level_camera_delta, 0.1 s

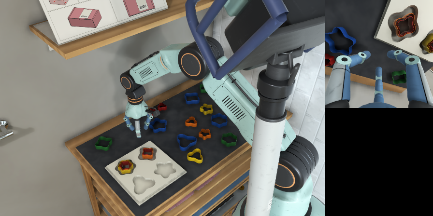R -122 885 983, 1 100 -1, -84 1 -55, 46, tips 0 -31 147, 27 15 147, -27 16 147. Base. Camera 1823, -2 62 79, 100 3 0

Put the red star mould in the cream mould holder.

R514500548501504501500t500500500i500500500m500500500 B500500500
